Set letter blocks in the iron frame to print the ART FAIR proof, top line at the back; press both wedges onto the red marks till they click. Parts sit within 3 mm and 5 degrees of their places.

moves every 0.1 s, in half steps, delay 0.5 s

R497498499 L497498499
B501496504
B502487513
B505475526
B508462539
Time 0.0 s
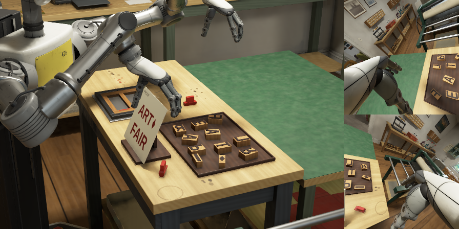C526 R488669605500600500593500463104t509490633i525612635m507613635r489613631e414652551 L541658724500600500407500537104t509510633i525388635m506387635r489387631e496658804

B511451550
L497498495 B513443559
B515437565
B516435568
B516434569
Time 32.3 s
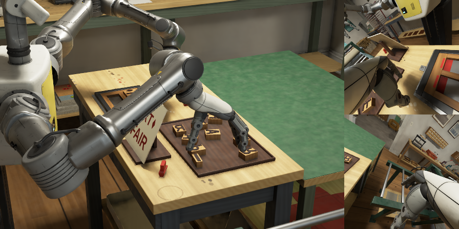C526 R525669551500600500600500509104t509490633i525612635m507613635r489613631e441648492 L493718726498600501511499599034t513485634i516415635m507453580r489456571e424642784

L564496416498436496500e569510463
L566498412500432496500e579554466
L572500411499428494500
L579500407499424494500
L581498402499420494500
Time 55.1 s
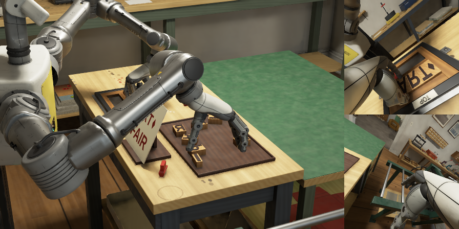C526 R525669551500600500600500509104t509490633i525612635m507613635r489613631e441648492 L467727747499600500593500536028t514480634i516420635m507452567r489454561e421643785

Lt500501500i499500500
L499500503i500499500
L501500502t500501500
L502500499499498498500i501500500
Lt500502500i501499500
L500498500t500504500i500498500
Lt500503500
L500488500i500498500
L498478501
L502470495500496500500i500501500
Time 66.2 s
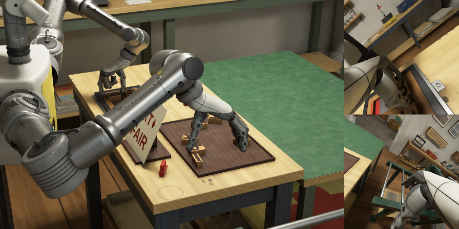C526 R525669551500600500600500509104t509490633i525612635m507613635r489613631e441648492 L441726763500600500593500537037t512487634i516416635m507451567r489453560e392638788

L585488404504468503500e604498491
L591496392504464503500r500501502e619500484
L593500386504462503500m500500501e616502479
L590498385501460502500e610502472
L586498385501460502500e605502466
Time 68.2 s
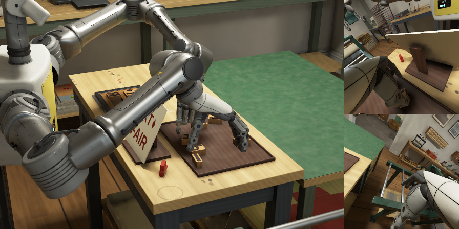C526 R525669551500600500600500509104t509490633i525612635m507613635r489613631e441648492 L507717669483599502510500600034t513485634i516415635m507453580r489457571e465636754

L514498454497484499500e515488456
L506498478499490498500e509496475
L503500494499496498500e504502491
hold
hold
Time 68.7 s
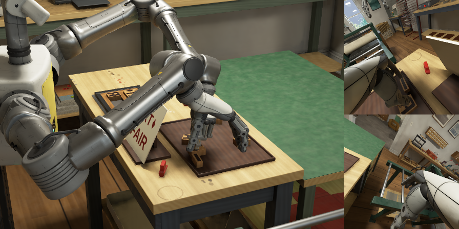C526 R525669550500600500600500509104t509490633i525612635m507613635r489613631e441648492 L517717642479598497479499598034t513485634i516415635m507453580r489457571e477631734

L496498502
L496504502i500499500
L498516501
L497526499
L498532501
L496532502
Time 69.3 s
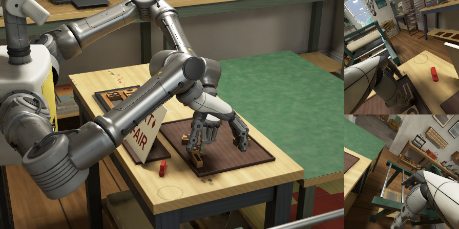C526 R525669551500600500600500509104t509490633i525612635m507613635r489613631e441648492 L519717637480598495474500596034t513485634i516415635m507453580r489457571e478629728

L496530502
L496522502
L496516502
L498508501
hold
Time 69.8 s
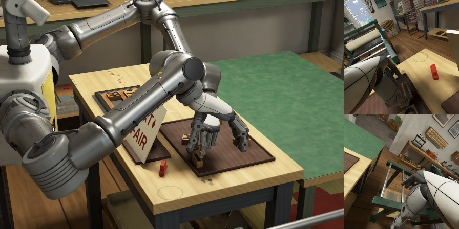C526 R525669550500600500600500509104t509490633i525612635m507613635r489613631e441648492 L519723637480598495474500596035t513485634i516414635m507453580r489457571e480632727

hold
hold
L496498502
Li500502500
Lt501496500i501505500
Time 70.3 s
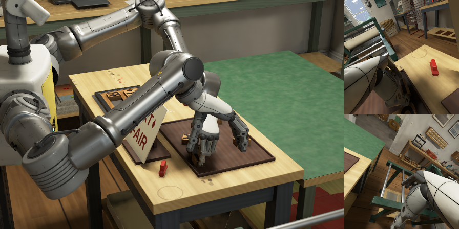C526 R525669551500600500600500509104t509490633i525612635m507613635r489613631e441648492 L519728637480598495474500596035t513485634i516414635m507453580r489457571e481635726

Lt501493500i500509500
Lt501490500i500510500
Lt500501500i500501500
Lt500494499i501507499m500500499r500500499
Lt500486498i502515497m500500496r500500497
Lt501480497i502519496
L498496501t501481497m500500497r500500497
L498482501t501478496i502521496m500500497r500500497e498492496
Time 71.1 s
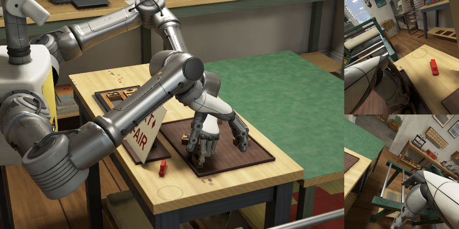C526 R525669551500600500600500509104t509490633i525612635m507613635r489613631e441648492 L519728637480598495474500596029t513481634i516419636m507453580r489457571e481635726

L497466504t501479495m500500497r500500497
L499446514500504500500t501479495i503521495m500500497r500500497
L496436527500508500500t501479496m500500497r500499497
L497448549500516500500t501479496m500500497r500499497e484506543
L496468568501524502500t501479496m500500497r500499497e487524548
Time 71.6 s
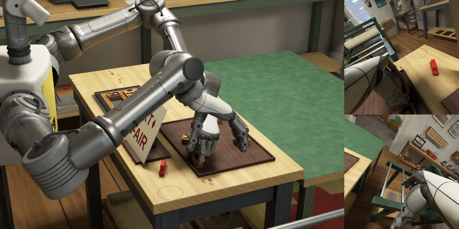C526 R525669551500600500600500509104t509490633i525612635m507613635r489613631e441648492 L519728637480598495474500596028t513481634i516420635m507453576r489457567e481635726

L494486585501532502500t501479496m500500497r500499498e487536552
L487496598503536501500t501479496m500499498
L478500603503538501500t501479496m500499498r500498499
L472500604504538503500t501479496
L467500604504538503500t501479496e476522545
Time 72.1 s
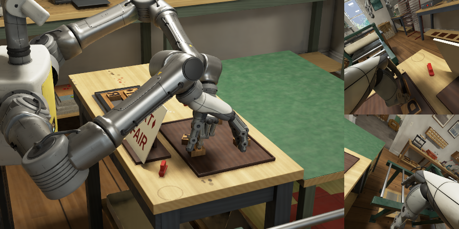C526 R525669551500600500600500509104t509490633i525612635m507613635r489613631e441648492 L519715644480598496481500598028t513481634i517421635m507453571r489456563e477631732

L460500603503538501500t501479496e473510542
L453500603503538501500t501479496e468506542
L447500604503538501500t501479496e465506544
L441500605504538503500t501479496e460502544
L434500606505538502500t501479496
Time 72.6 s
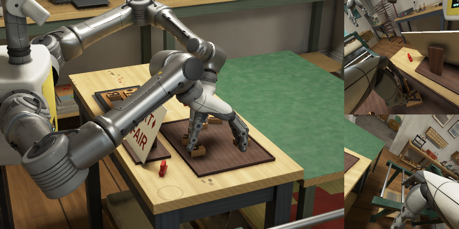C526 R525669551500600500600500509104t509490633i525612635m507613635r489613631e441648492 L514714671480598505515498599028t513481634i517421635m507452568r489453560e470639750

L426500603504538500500t501479496
L421500602503538501500t502479496
L415500603503538501500t502479496e434494547
L408500604503538501500t502479496e427490546
L401498603504538500500t502479496e416492547
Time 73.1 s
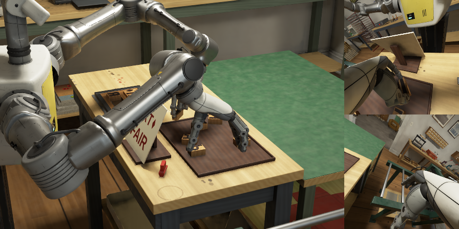C526 R525669551500600500600500509104t509490633i525612635m507613635r489613631e441648492 L501714698484598513546496589028t513481634i517421635m507452568r489453560e459639763

L396498602504538500500t502479496e407494546
L388500604503538501500t502479496e396496543
L384500601503538501500t502479496
L387500593503534501500t502479496
L396504581504530503500t502479496
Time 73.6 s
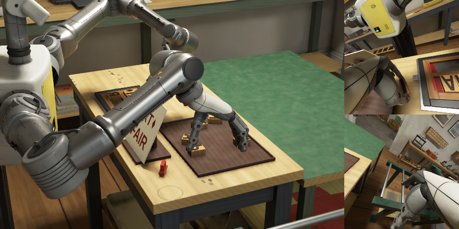C526 R525669551500600500600500509104t509490633i525612635m507613635r489613631e441648492 L482714721490598518570494571028t513481634i517421635m507452568r489453560e443638774

L421514561504522503500t502479496
L445524541503516501500t502479496
L470524521t502479496
L486520508501504502500t502479496i502520495
Lt502479496
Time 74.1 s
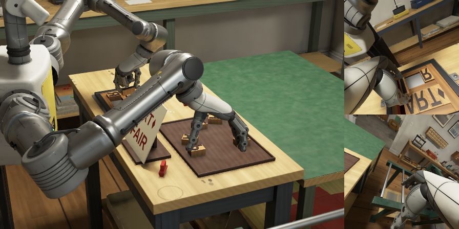C526 R525669551500600500600500509104t509490633i525612635m507613635r489613631e441648492 L455715746498598521589492546028t513481634i517421635m507452568r489453560e414637785

Lt502479496
Lt502479496
Lt502479496
L497502499t502479496
L497508499502496499500t502479496
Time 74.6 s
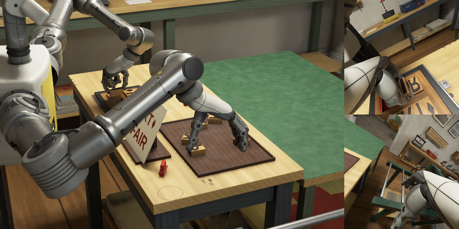C526 R525669551500600500600500509104t509490633i525612635m507613635r489613631e441648492 L446720754500598522593492536028t513481634i517421635m507452568r489453560e401638787

L496516497502492499500t502479496
L496516497t502479496
L497514499t502479496
L498510501t502479496
L497508499t502479496
L496506497t502479496
L495504498t502479496
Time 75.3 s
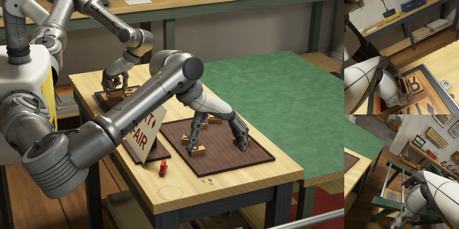C526 R525669551500600500600500509104t509490633i525612635m507613635r489613631e441648492 L445722754499597523591491539028t513481634i517421635m507452568r489453560e402639788

L496504500t502479496
L496504502t502479496
L499504503497500506500t502479496
L500504504495500512500t502479496
L501506506497500511500t502479496
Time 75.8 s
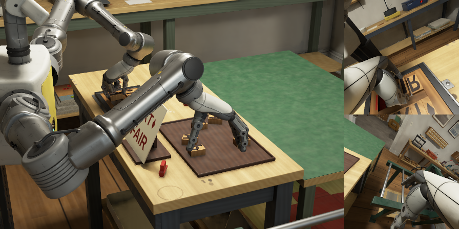C526 R525669551500600500600500509104t509490633i525612635m507613635r489613631e441648492 L445725754499597523591491540028t513481634i517421635m507452568r489453560e403639788

L498506505497500506500t502479496
L497506504499500503500t502479496
L498506501t502479496
L498504501t502479496
Lt502479496
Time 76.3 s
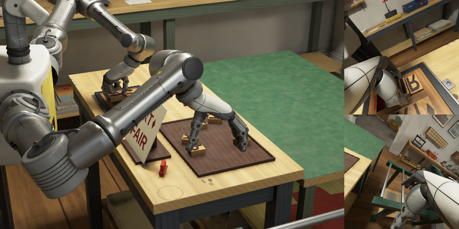C526 R525669551500600500600500509104t509490633i525612635m507613635r489613631e441648492 L445726754495598521592496540028t513481634i517421635m507452568r489453560e405640788

Lt502479496
Lt502479496
Lt501484497i501515497
Lt500495499i500505499
L496500502500502500500t500501500i500499500
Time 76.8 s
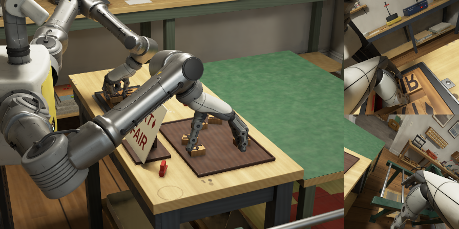C526 R525669551500600500600500509104t509490633i525612635m507613635r489613631e441648492 L445727755492598520592499540028t513481634i517421635m507452568r489453560e406641788

L497500499
L497500499500502500500
L497500499498502501500t500501500i500499500
L495498498498504501500t499502500i500497500
Lt499503500i500496500
L497496499
L500486500t500502500i500499500
L502476499t500501500
L508470493t500499500i500499500m500501505r500502504
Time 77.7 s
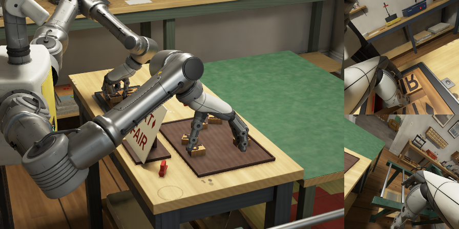C526 R525669551500600500600500509104t509490633i525612635m507613635r489613631e441648492 L445727755492598520592500538032t513484634i516419635m507452568r489453560e406641788

L519468485500504500500t500497500m500502508r500501506
L542466468497508499500m500502508r500501506e551488489
L565468451497510499500m500500507r500501506e579488482
L587478435495514498500r500502505
L597492423495518498500m500499503
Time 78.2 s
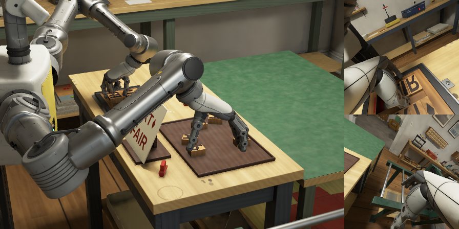C526 R525669551500600500600500509104t509490633i525612635m507613635r489613631e441648492 L445725754492598520593500537037t512487634i516416635m507452568r489453560e406640788

L599500417492520498500
L597500414492520498500r500500501
L592498414492520498500m500500501
L587498412494520497500e609510432
L581500411494520497500e600508428
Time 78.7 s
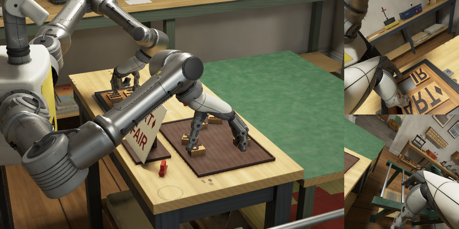C526 R525669551500600500600500509104t509490633i525612635m507613635r489613631e441648492 L458717745494598518595500530034t513484634i516415635m507453578r489456569e420638784

L579500410492520498500e592512426
L573500408492520498500e584514423
L567500409492520498500
L562500408492520498500
L557500408492518498500
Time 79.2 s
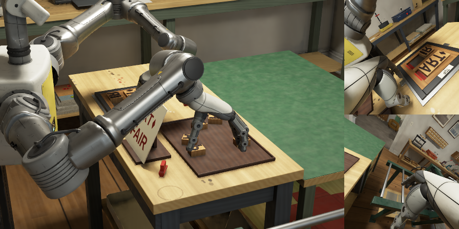C526 R525669551500600500600500509104t509490633i525612635m507613635r489613631e441648492 L483717723497599513599501513034t513484634i516415635m507453580r489457571e450641770

L553500408492520498500e558518414
L548498408492520498500e552512411
L539498417492518498500e542510418
L529500432493514499500
L518500454495510498500
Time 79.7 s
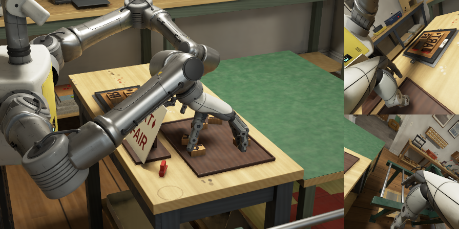C526 R525669551500600500600500509104t509490633i525612635m507613635r489613631e441648492 L501717699499600507600501495034t513484634i516415635m507453580r489457571e471644750

L510500472497506499500
L502498487
hold
hold
hold
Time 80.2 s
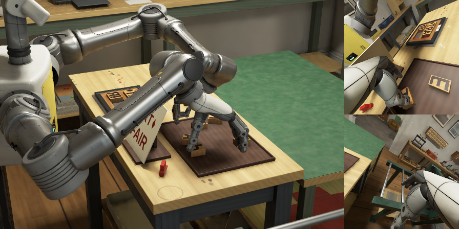C526 R525669550500600500600500509104t509490633i525612635m507613635r489613631e441648492 L513717676500600502598501480034t513484634i516415635m507453580r489457571e483647730

hold
hold
L497500504
hold
hold
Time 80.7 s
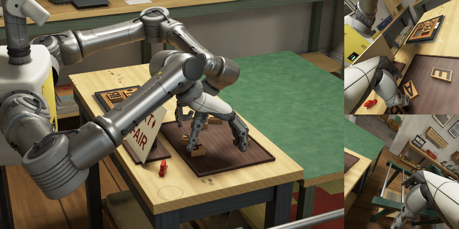C526 R525669551500600500600500509104t509490633i525612635m507613635r489613631e441648492 L514717672500600500597500477034t513484634i516415635m507453580r489457571e485648726

hold
L498510501t500503500i500496500
L498522501
L496532502
L497534504
L496530502e505516493
L498526501
L498518501
L496512502
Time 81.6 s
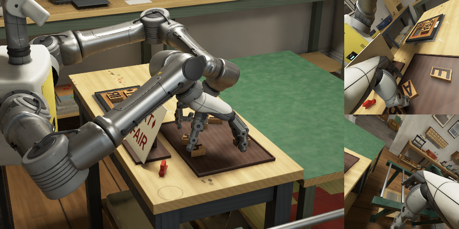C526 R525669550500600500600500509104t509490633i525612635m507613635r489613631e441648492 L514720672500600500597500477037t513486634i516412635m507453580r489457571e485650726

L496504502
hold
hold
Lt500498500i500502500
Lt501495500i500505500
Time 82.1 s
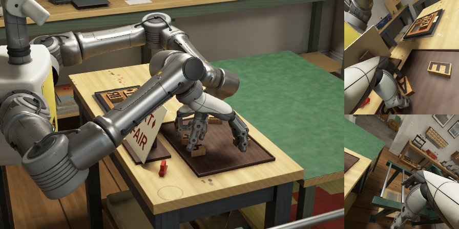C526 R525669550500600500600500509104t509490633i525612635m507613635r489613631e441648492 L514727672500600501597500477039t512487634i516411635m507453580r489457571e486654725

L499500503t501492500i500509500
Lt502491500i500511500
Lt501492500i500511500
Lt499500500i500503500
L498498501t500493499i501510498m500500497r500500498
Lt500484497i502517496r500500497
L498496501t501481496i502518496m500500496r500500497
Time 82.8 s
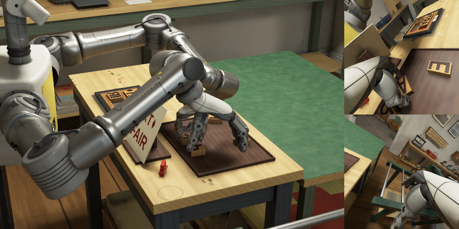C526 R525669551500600500600500509104t509490633i525612635m507613635r489613631e441648492 L514728672500600500597500477030t513482634i516417635m507453580r489457571e486654726

L496484502t501478495i502520495m500500497r500500497
L496466505t501478496m500500497r500500497
L493446513499498498500t501479496m500500497r500500497
L489436526499494498500t501479496m500500497r500500497e486460524
L480446547499490498500t501478496m500500497r500499497
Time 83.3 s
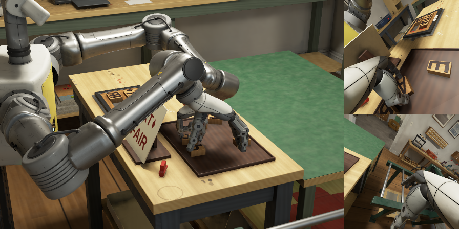C526 R525669551500600500600500509104t509490633i525612635m507613635r489613631e441648492 L515728672500600500597500477028t513481634i516421635m507453578r489456569e486654726

L472468565500486500500t501478496m500500497r500499497
L461488583500482500500t501478496m500500497r500499497
L452496592499480498500t501479496m500500497r500499498e447488588
L443500597499480498500t501479496m500499498e437486591
L436498596499480498500t501479496m500499498r500498499e431486587
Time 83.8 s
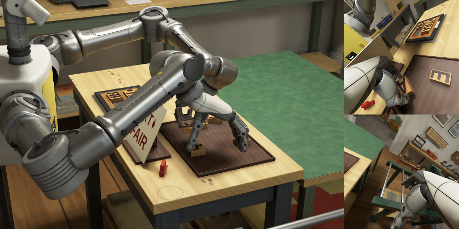C526 R525669551500600500600500509104t509490633i525612635m507613635r489613631e441648492 L513717675501600500598499480028t513481634i516421635m507453573r489456565e484648729

L430498594500478500500t501478496m500499499
L425498593502478499500t501478496
L421498593502478499500t501479496i503520496
L413498592500480500500t501479496
L408498591499480498500t501479496e387486568
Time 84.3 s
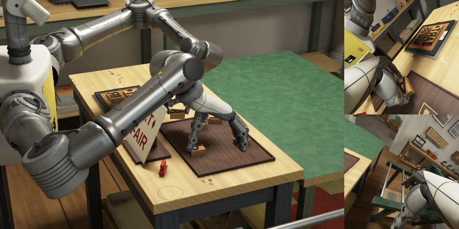C526 R525669551500600500600500509104t509490633i525612635m507613635r489613631e441648492 L502715697503600500600497496028t513481634i516421635m507452568r489455561e471643750

L401500590501478497500t500479495e376482560
L395500588502478499500t500479495
L392498586502478499500t500479495
L397500578500480500500t500479496i502521495
L406502566500484500500t500479496
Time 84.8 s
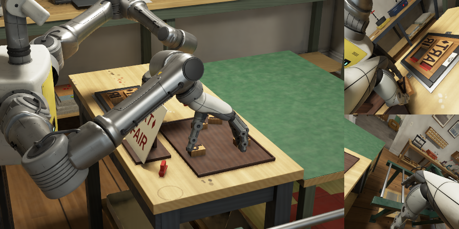C526 R525669551500600500600500509104t509490633i525612635m507613635r489613631e441648492 L483714721505600500599495514028t513481634i516421635m507452568r489453560e447641773

L427512551501488502500t500479496
L450522534503492501500t501479496
L475524516t501479496
L489520506t501479496
Lt500479496
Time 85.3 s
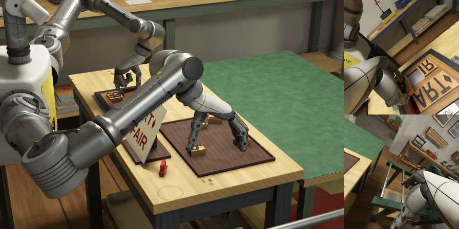C526 R525669551500600500600500509104t509490633i525612635m507613635r489613631e441648492 L457715742508600502594492533028t513481634i516420635m507452568r489453560e411637786

L498502501t500479496
Lt500479496
Lt500479496
Lt500479496
Lt500479496
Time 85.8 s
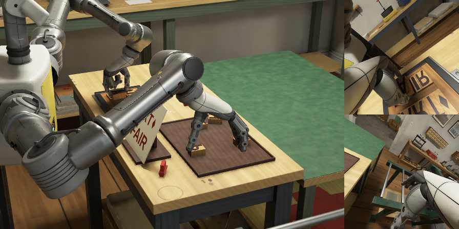C526 R525669551500600500600500509104t509490633i525612635m507613635r489613631e441649492 L448720748507600503593492537028t513481634i516420635m507452568r489453560e397638787

L499498498t500479496
Lt500479496
L499498498t500479496
L499500498t500479496
Lt500479496
Lt500479496
L497502499500498500500t500479496
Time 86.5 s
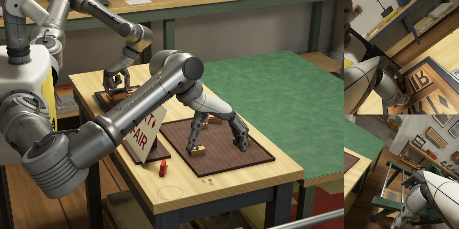C526 R525669551500600500600500509104t509490633i525612635m507613635r489613631e441648492 L448720748507600503593492537028t513481634i516420635m507452568r489453560e397638788

L496512500499498498500t500479496
L496518500t500479496
L496516502t500479496
L498512501t500479496
L497508499t500479496
L496506497t500479496
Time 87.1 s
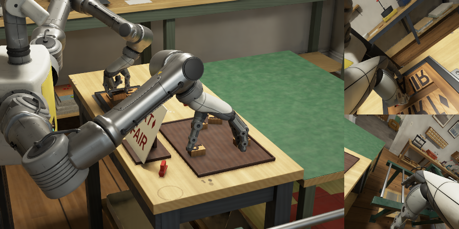C526 R525669551500600500600500509104t509490633i525612635m507613635r489613631e441648492 L448721748507600503592492538028t513481634i516420635m507452568r489453560e397638788

L495504498t500479496
L495504498t500479496i503521495
L496504500t500479496
L498504501499500503500t500479496
L500506504498500508500t499479496
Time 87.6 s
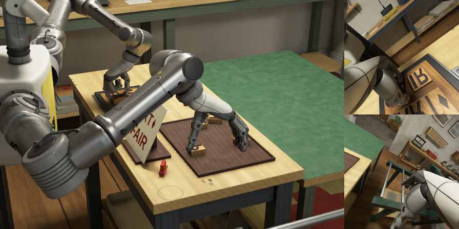C526 R525669551500600500600500509104t509490633i525612635m507613635r489613631e441648492 L448724748508600503592492538028t513481634i516420635m507452568r489453560e398639788

L501506506497500511500t499479496
L499506507496500509500t499479496
L498504505498500505500t499479496
L499504503t499479496
L498504501t499479496
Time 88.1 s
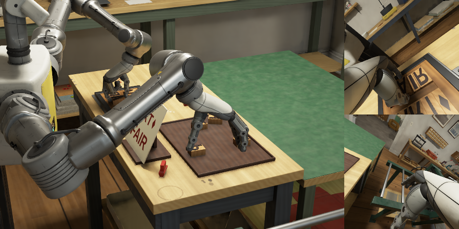C526 R525669551500600500600500509104t509490633i525612635m507613635r489613631e441648492 L447726748507600503592492538028t513481634i517421635m507452568r489453560e399639788

Lt499479496
Lt499479496
Lt499479496
Lt499479496
Lt500489498i501510498
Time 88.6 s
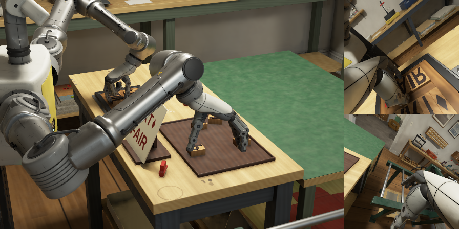C526 R525669551500600500600500509104t509490633i525612635m507613635r489613631e441648492 L448727749501600500593499538028t513481634i516421635m507452568r489453560e402640788

L496502502t500499500i500501500
L496500500t500501500i500499500
L496500500500502500500
Lt500499500i500498500
L496500497t500500499
Lt500502500i501496500
L496498497t499503500i500495500
L497490499i500495500
L498480501t500501500
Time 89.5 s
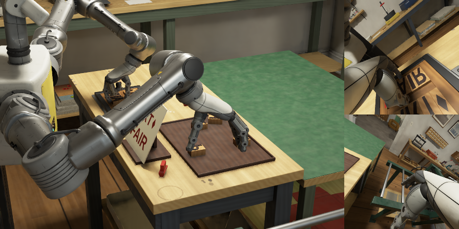C526 R525669551500600500600500509104t509490633i525612635m507613635r489613631e441648492 L447727749500600500593500537032t513484634i516420635m507452568r489453560e402640788

L504472498t500499500m500501503r500501503
L512468493498502501500t501498500m500501507r500502506
L531468486498506501500m500502508r500503507
L554468478500510500500t500498500m500501508r500502507
L578474467500512500500m500500506r500501505e590496486
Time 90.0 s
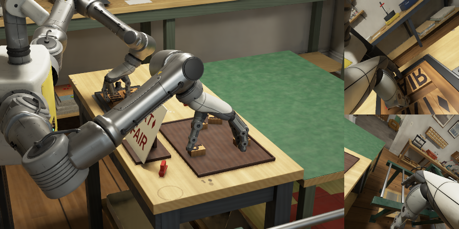C526 R525669551500600500600500509104t509490633i525612635m507613635r489613631e441648492 L447726748500600500593500537037t512487634i517415635m507452568r489453560e402640788

L596486459500514500500
L608496455500518500500
L613500453500518500500r500500501
L612500451501518497500
L612498451501518497500e617516444
